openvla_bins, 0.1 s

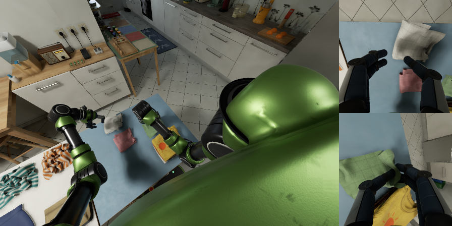R -89 34 793, 46 6 89, 76 -54 -36, 0, tips 0 -6 143, 12 7 145, -12 7 145. L -485 72 770, -6 44 90, 86 -44 27, 35, tips 0 27 145, 12 -26 147, -12 -26 147. Base. Camera 1620, 0 -53 -85

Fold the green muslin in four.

120 133 128 132 136 125 0 128 128 128 128 128 128 128 128 128 128 128 128 128 128 128 72 128 128 128 128 128 128 128 128 128 128 128 128
